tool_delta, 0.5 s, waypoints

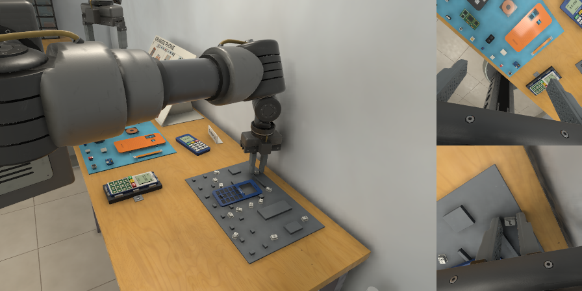R 146 513 744, 0 100 0, 97 0 24, 21. L -312 212 878, 0 100 0, 89 0 -45, 110. Base. Camera 1384, 3 51 86, 100 -5 0

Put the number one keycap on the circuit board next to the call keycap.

R500500501500500500497 L500500500 B500500500
